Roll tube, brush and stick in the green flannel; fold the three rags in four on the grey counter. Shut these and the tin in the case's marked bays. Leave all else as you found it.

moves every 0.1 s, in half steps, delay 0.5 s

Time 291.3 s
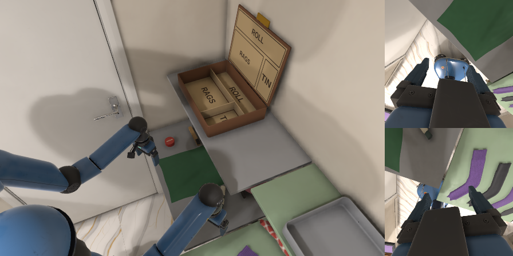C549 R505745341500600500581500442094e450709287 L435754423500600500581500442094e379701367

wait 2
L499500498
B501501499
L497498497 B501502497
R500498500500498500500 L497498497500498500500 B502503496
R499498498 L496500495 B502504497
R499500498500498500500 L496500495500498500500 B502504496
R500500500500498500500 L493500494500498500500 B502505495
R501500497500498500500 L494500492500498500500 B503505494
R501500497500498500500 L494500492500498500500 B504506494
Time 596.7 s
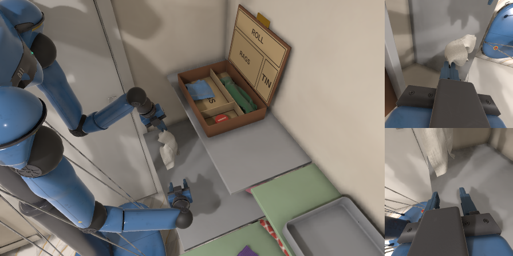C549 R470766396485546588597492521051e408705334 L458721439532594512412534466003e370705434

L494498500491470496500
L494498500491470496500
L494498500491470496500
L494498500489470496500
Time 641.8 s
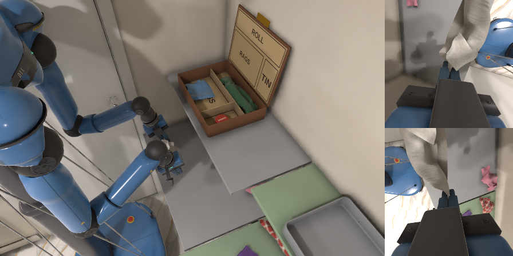C549 R474736393522595523591471531006e403705330 L459736434532595498412529462007e364705434

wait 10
R501500496494500498500 L496500505506500502500
R503498493489500496500 L495500509509500504500
R504498491489500496500 L495500509511500504500
R504500491489500496500 L496500511511500504500
R504500491487500495500 L496500511511500504500
R504498491489500496500 L495500509511500504500
R500500494493500497500
hold
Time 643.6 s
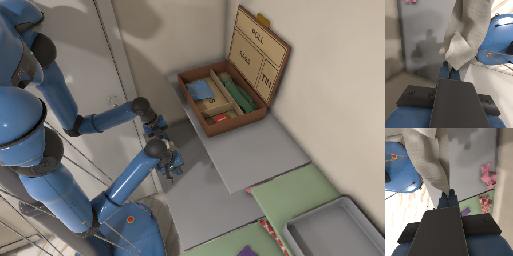C549 R474736392524595519590471532006e404705330 L458736435530595502412529463007e364705434

R500500500
hold
hold
hold
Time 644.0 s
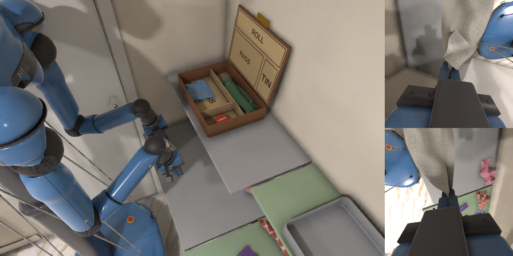C549 R475736391527596511589471535006e405705331 L457736437527596510411529466007e365705434

hold
hold
hold
hold
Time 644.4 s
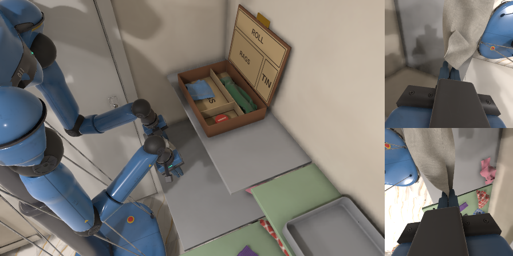C549 R475736390528596510589471535006e405705331 L457736437527596510411529465007e365705435

hold
hold
hold
hold
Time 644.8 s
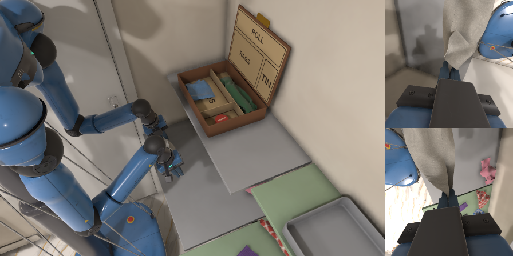C549 R475736390528596510589471535006e405705331 L457736437527596510411529465007e365705434

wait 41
L499500502
R501500498 L499500504
R501500496 L499500504
R502500494 L499500504
L499500504
R500498496 L499498504
R500498496 L498498506503500499500
R502500494502500501500 L498500506
R502500494 L499500504
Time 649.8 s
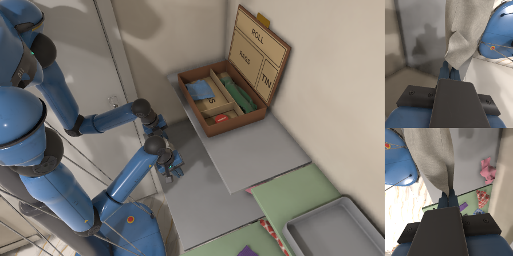C549 R475736390528596510589471535006e405705331 L457736438527596510411529465007e365705434

L499500504
R501500496 L499500504
R502500494 L499500504
L498500506
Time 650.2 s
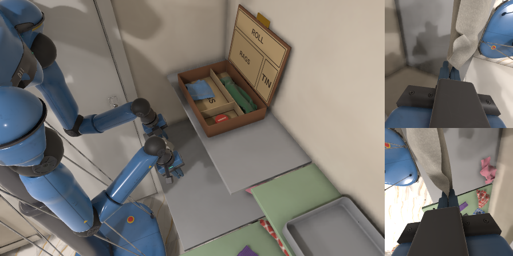C549 R476736389528596510589471535006e405705331 L456736439528595511411530466007e364705434

R501500496
R501500496 L499498504
hold
hold
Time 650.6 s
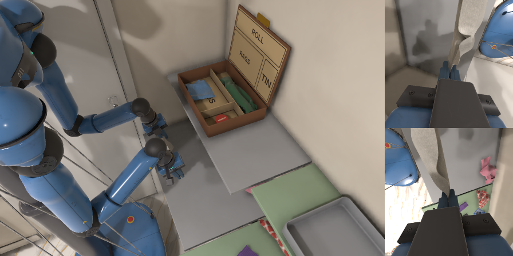C549 R476736388527596511589471535006e404705330 L456736440528595511411530466007e364705434

hold
hold
hold
hold
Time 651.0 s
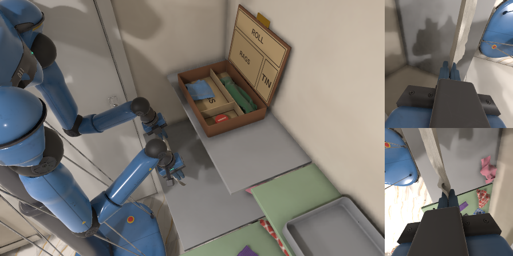C549 R476736387527596511589471535006e404705330 L456736440528595511411530466007e364705434

hold
hold
hold
hold
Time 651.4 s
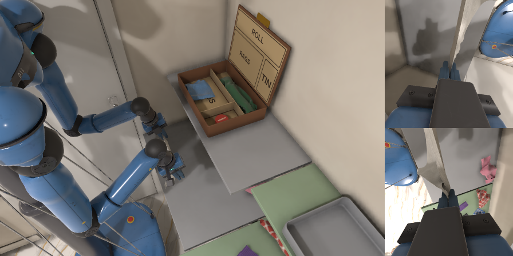C549 R476736387527596511589471535006e404705330 L456736440528595511411530466007e364705434

hold
hold
hold
hold
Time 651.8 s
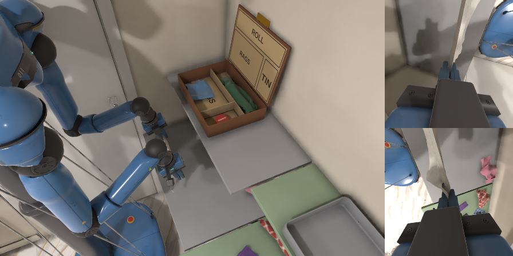C549 R476736387527596511589471535006e404705330 L456736440528595511411530466007e364705434

hold
hold
hold
hold
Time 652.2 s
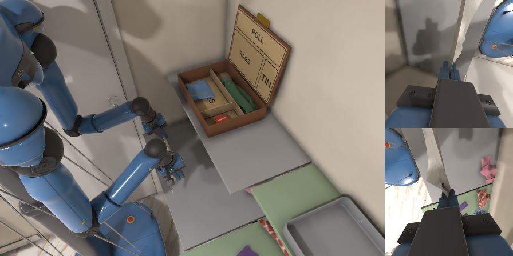C549 R476736387527596511589471535006e404705330 L456736440528595511411530466007e364705434

hold
hold
hold
hold
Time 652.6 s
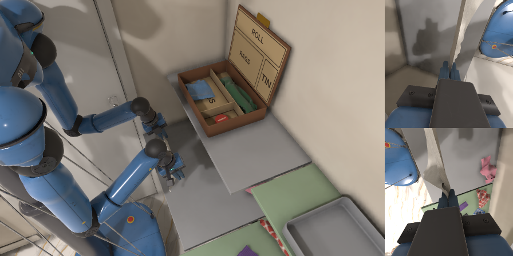C549 R476736387527596511589471535006e404705330 L456736440528595511411530466007e364705434

hold
hold
hold
hold
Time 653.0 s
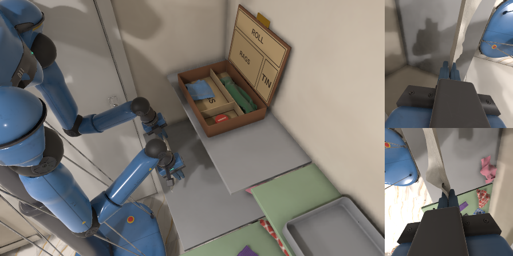C549 R476736387527596511589471535006e404705330 L456736440528595511411530466007e364705434

hold
hold
hold
hold
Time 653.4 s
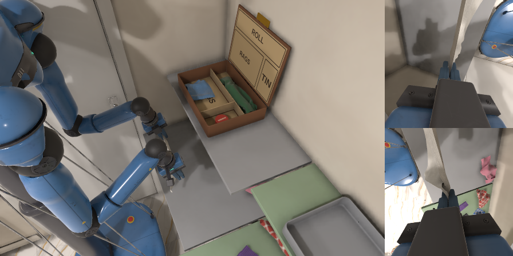C549 R476736387527596511589471535006e404705330 L456736440528595511411530466007e364705434

hold
R497498501 L499500497
R497498501499500502500 L500500494
L500500496497498501500
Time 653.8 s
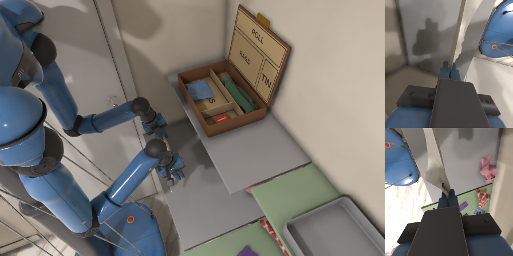C549 R476736387527596511589471535006e404705330 L456736440528595511411530466007e364705434

hold
L500500500500500500500
hold
hold
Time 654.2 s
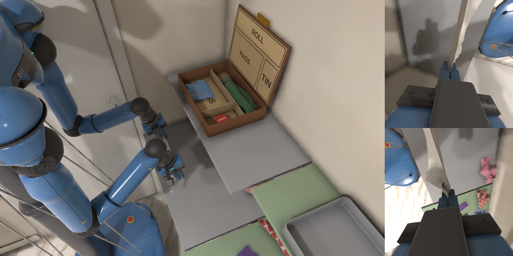C549 R476736387527596511589471535006e404705330 L456736440528595511411530466007e364705434

hold
hold
hold
hold
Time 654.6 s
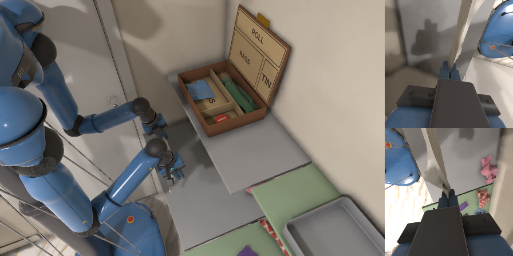C549 R476736388527596511589471535006e404705330 L456736440527596511411529465007e364705434

hold
hold
hold
hold
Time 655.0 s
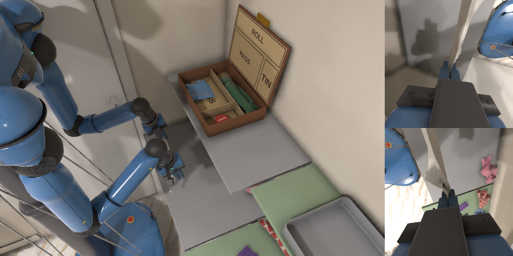C549 R476736388527596511589471535006e404705330 L456736440527596511411529465007e364705434

hold
hold
hold
hold
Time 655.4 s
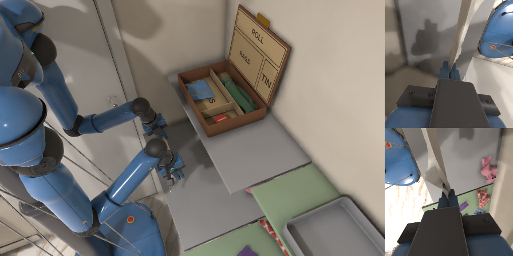C549 R476736388527596511589471535006e404705330 L456736440527596511411529465007e364705434

hold
hold
hold
hold
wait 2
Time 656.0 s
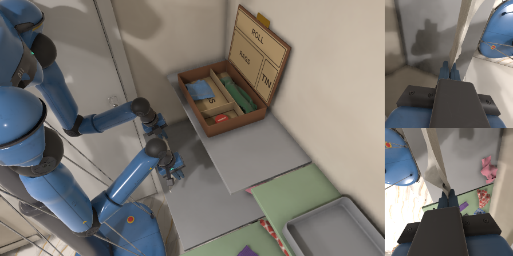C549 R476736388527596511589471535006e404705330 L456736440527596511411529465007e364705434

R484500496497500503500 L485500494499500504500
R468500490495500509500 L470500488496500509500
R455502484494500515500 L455500483494500515500
R447502482493502517500 L447500477493500517500
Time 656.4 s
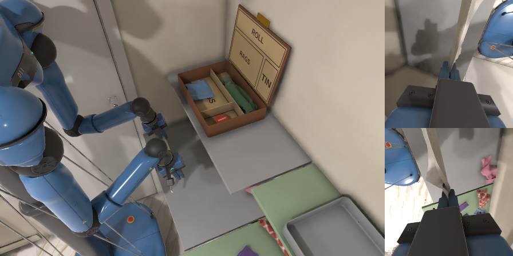C549 R476736388527596511589471535006e404705330 L456736440527596511411529465007e364705434

R445502481493502519500 L447502477493502519500
R446506479493500519500 L448504480493502519500
R450520480493500517500 L450516480493500517500
R453532482494500515500 L453532482494500515500
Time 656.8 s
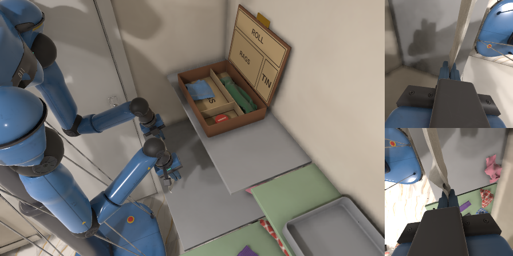C549 R472736386522597508590476535006e403705330 L452736438522597509410524464007e363705434

R466540487495500513500 L466542487495500513500
R483546493496500511500 L483546493496500511500
R504550501 L504548501
R521550508 L521550508
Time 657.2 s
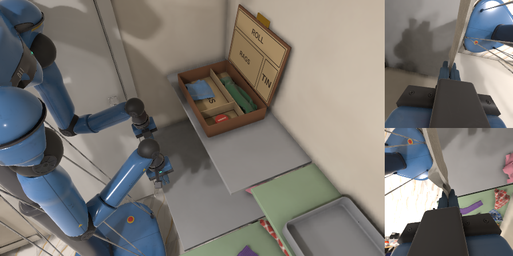C549 R460737382509600503593490536006e401704327 L440737433509599504407510464007e359704435

R530546512 L530548512
R532542512 L532542512
R534538511 L534538513
R538536513 L537536514
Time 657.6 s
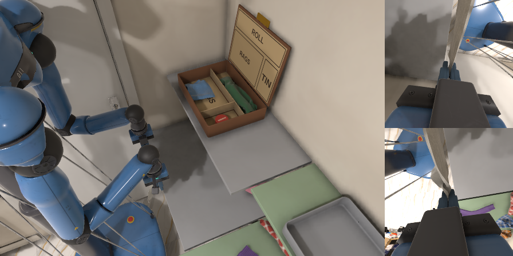C549 R454747379500600499593500536006e398704324 L434747431500600500407500464007e356704435

R541534516 L541534516
R543532517 L541532516
R541534516 L541532516
R539534515 L541534516
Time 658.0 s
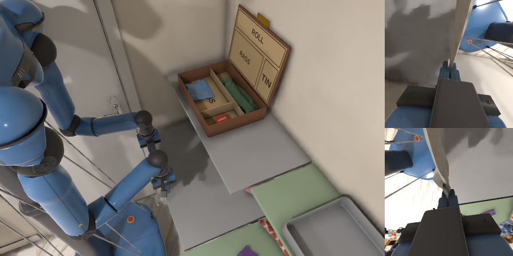C549 R460757382500600499593500536006e401704327 L440757433500600500407500464007e360704435

R539534515 L539534515
R539534515 L537534514
R537534514 L537534514
R537534514 L539534515
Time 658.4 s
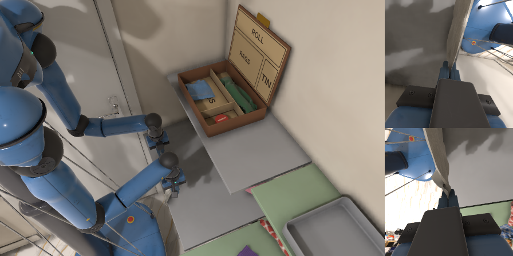C549 R469765385500600499593500536006e407705333 L449765437500600500407500464007e368705434

R540534513 L539534515
R540534513 L537534514
R535530514 L534530513
R530526512 L530526512
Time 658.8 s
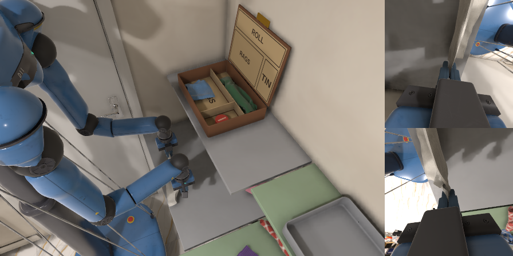C549 R478773389500600499593500536006e414704339 L458773440500600500407500464007e377704435

R521518508 L522518509
R513512505 L515512506
R507506503 L507506503
hold
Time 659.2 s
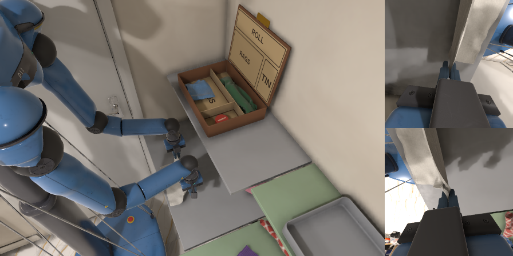C549 R486781392500600499593500536006e423703345 L466780443500600500407500464007e388703436

hold
hold
hold
hold
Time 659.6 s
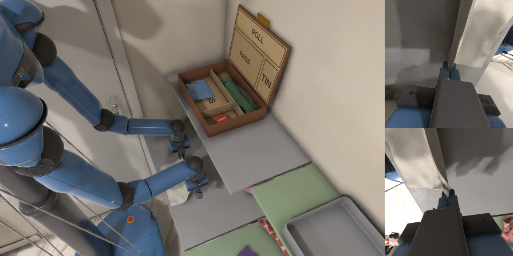C549 R491785394500600499593500536006e429701349 L471784445500600500407500464007e395701437

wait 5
R491496496501500496500 L493498497501500496500
R482494495503500493500 L485494494503500493500
R473492492507502488500 L476492491504502489500
R466492489508502484500 L470492488506502485500
R462496487507500483500 L466496487507502483500
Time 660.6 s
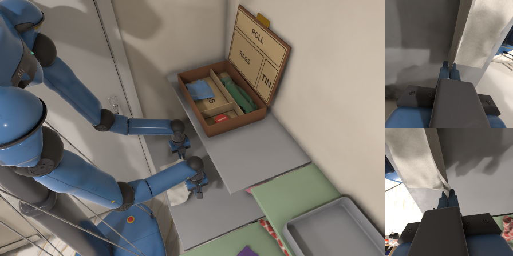C549 R491785394500600499593500536006e429701349 L471784445500600500407500464007e395701437

R464500488507502483500 L468500488507502483500
R466504489508502484500 L470506488507502483500
R466508489508502486500 L470510488507502483500
R468512490506502485500 L470512488507502483500
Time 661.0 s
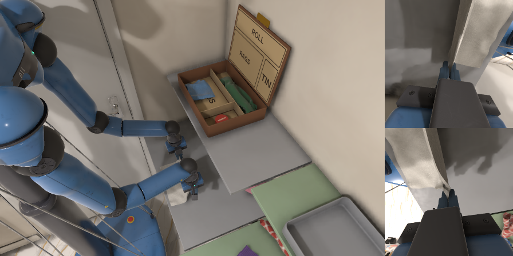C549 R487783392507600503593492535006e423703345 L467783444507600503407507465007e388703436

R468516490506500485500 L472514489506502485500
R468520490506500485500 L474518490506502485500
R471522491506500485500 L476522491505500487500
R477522493504500489500 L478524491504500489500
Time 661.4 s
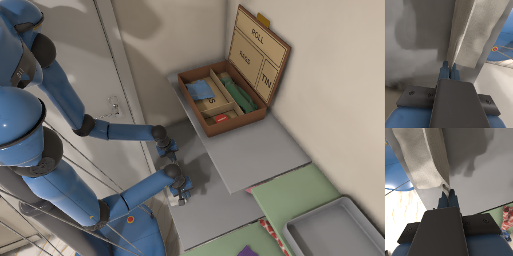C549 R479784389520598508592479533006e410705336 L460784441520598508408521467007e374705434

R481522495505500491500 L481522493504500491500
R486518497505500493500 L489518496503500493500
R491514496502500494500 L492514499502500494500
R494506498 L496506499
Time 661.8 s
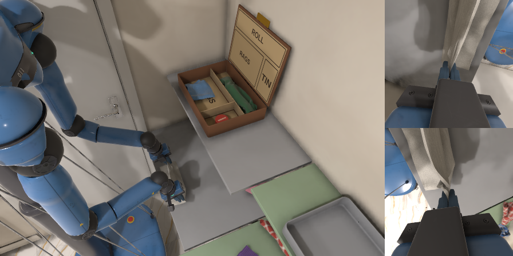C549 R472787387531594512589467531006e402704328 L454787439531594512411533469007e362705435

hold
R500500500
hold
hold
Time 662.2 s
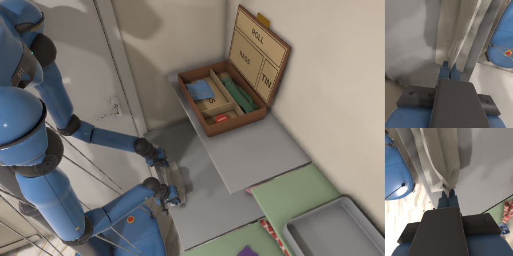C549 R468792386537592515587460530006e399704323 L451792437537592514413540470007e357704435

hold
hold
hold
hold
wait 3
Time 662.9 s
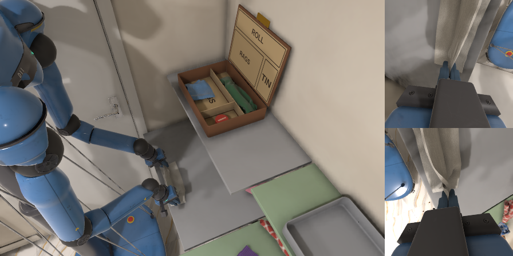C549 R467792386538591515586460530006e398704323 L450792437537592515413540470007e357704435

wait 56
R500500500500500500522 L500500500500500500521
hold
hold
hold
hold
hold
hold
hold
R490490494500500500505 L488490498501500498505
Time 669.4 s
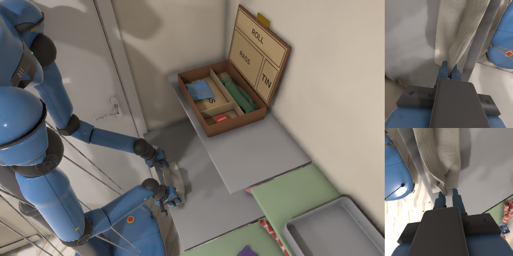C549 R467792386538591515586460530027e398704323 L450793437537592514413540470018e357704435

R480480490500500500512 L477480493501500498512
R477468487 L471470491
R481462484499502502516 L472462494497498501516
R490458481499508508500 L478458502495494507500
R500456483499514514518 L485458511490488513500
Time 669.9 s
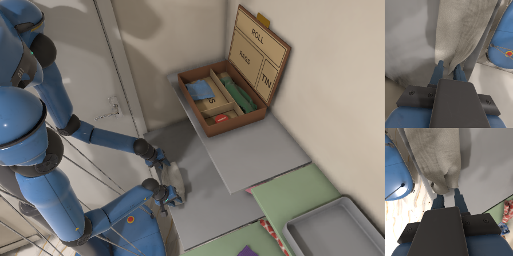C549 R467792386538591515586460530028e398704323 L450792437538591515413540470028e357704435

R506460485497514518500 L490460515490488515500
R510464487498512516505 L490464515490490513503
R511472489499510513500 L492470514492492510500
R508480490499506508500 L493478512495494507500
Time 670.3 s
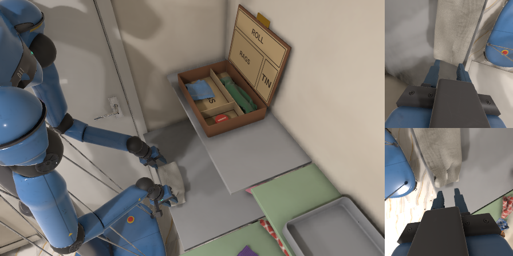C549 R463785383536592514587461529028e394702317 L444785436537592514414540469044e349703437

R504488495499504504500
hold
L500500500
hold
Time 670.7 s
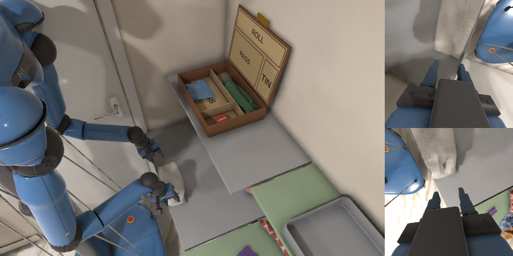C549 R464776379526596510594472520047e393702319 L442777439527596510413528459047e348702435

L500500500500498500500
L502500501497490501500
L504502500496484500500
L506504500493476502500
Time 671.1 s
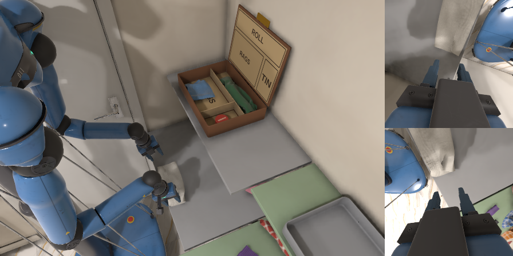C549 R465774378524597509595475518047e393703320 L441775440524597509413526457047e348702434

L508504501492468503500
L509506499492464503500
L509508499490466503500
L509510499490466503500
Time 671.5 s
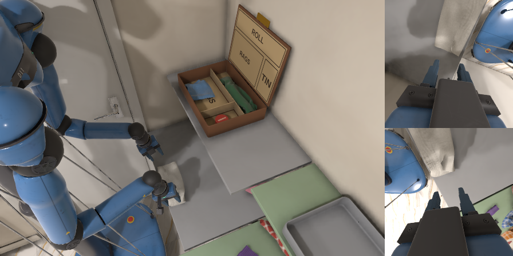C549 R465774379524597509595475518047e393703320 L441775440524597509415525453047e349703434

L509510499490466503500
L509510499492466505500
L509510499492466505500
L509510499490466503500
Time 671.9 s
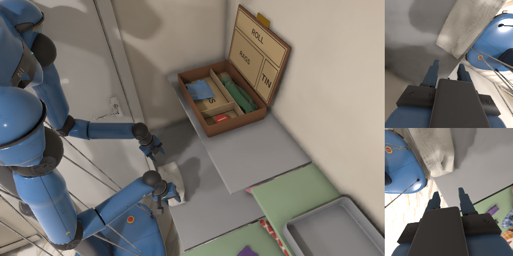C549 R465774379524597509595475518047e393703320 L443776440520598508429520433047e352703434

L507512498490466503500
L509512499492464503500
L511514498494464504500
L511514498494466504500
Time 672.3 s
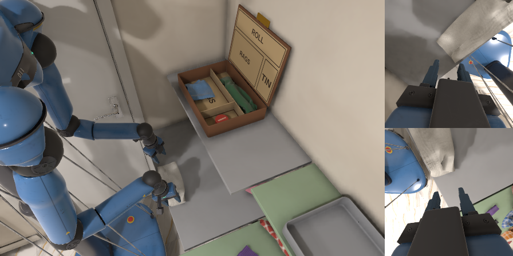C549 R465774379524597509595475518047e393703320 L445778440515599506449513415047e357704434

L511514498494466504500
L511516498495466507500
L513518499495466507500
L513520499494464504500
